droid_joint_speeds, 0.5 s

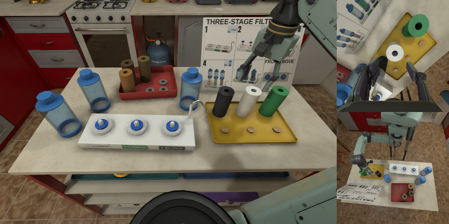R joints 68 109 -71 90 -70 108 -114, 695 -165 168, -1 1 -100, -61 -79 0, 68. Torso joints 605. Base. Head 13 48. Camera 233 17 473, 65 15 -74, 22 -98 0

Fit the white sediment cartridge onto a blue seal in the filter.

[0.00, -0.05, -0.05, -0.03, -0.07, -0.04, -0.07, 0.43, 0.000, 0.000, 0.000, 0.000, 0.00, 0.00]
